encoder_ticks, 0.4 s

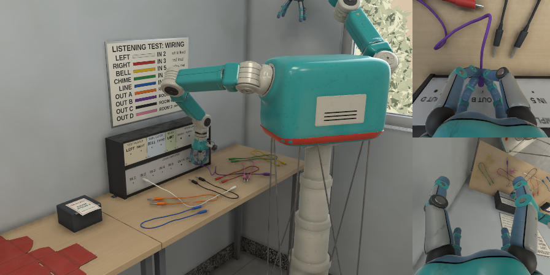R joints 136 27 -87 28 124 -115 -62, 480 -90 1487, 14 10 -98, -17 98 7, 126, tips 0 -73 123, 72 0 123, 0 72 123, -72 0 123. L joints 65 66 -105 100 68 -46 48, 410 384 829, 10 6 -99, -98 18 -9, 7, tips 0 6 120, 8 0 121, 0 -15 123, -14 0 123. Torso joints 549. Base. Camera -1316 776 1485, 93 -23 -29, -24 -97 -1
3591,2359,1054,2371,3457,744,1345,126,0,-73,123,72,0,123,0,72,123,-72,0,123,2788,2801,856,3183,2822,1524,2600,7,0,6,120,8,0,121,0,-15,123,-14,0,123,549,0,0,2048

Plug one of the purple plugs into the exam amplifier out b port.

3591,2359,1054,2371,3457,744,1345,126,0,-73,123,72,0,123,0,72,123,-72,0,123,2789,2798,859,3162,2839,1527,2576,0,0,-13,105,-22,0,95,0,19,96,20,0,95,549,0,0,2048
